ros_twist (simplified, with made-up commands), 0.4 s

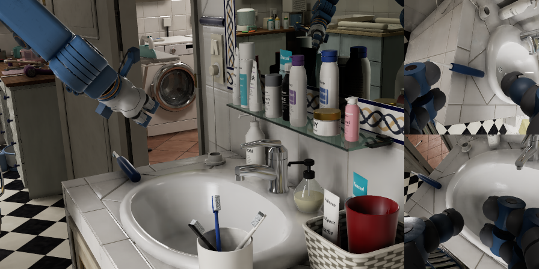R 443 -403 297, 58 62 -52, 52 -78 -34, 15, tips 0 -19 113, 15 19 115, -15 19 115. L 482 234 264, 60 -47 -65, 17 -72 68, 53, tips 0 39 116, 15 -37 117, -15 -37 117. Camera 139 -1421 524, 39 88 -27, 91 -41 -5

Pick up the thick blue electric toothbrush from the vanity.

right_twist: {linear: {x: 0.060, y: 0.042, z: -0.031}, angular: {x: -0.01, y: 0.40, z: -0.04}}
right_gripper: {position: 0.023}
right_thumb: {thumb_x: 0.000, thumb_y: -0.039, thumb_z: 0.024}
right_index: {index_x: 0.000, index_y: 0.031, index_z: 0.019}
right_middle: {middle_x: 0.000, middle_y: 0.031, middle_z: 0.019}
left_twist: {linear: {x: 0.049, y: -0.052, z: -0.061}, angular: {x: -0.11, y: 0.53, z: 0.47}}
left_gripper: {position: 0.054}
left_thumb: {thumb_x: 0.000, thumb_y: 0.000, thumb_z: 0.000}
left_index: {index_x: 0.000, index_y: 0.000, index_z: 0.000}
left_middle: {middle_x: 0.000, middle_y: 0.000, middle_z: 0.000}
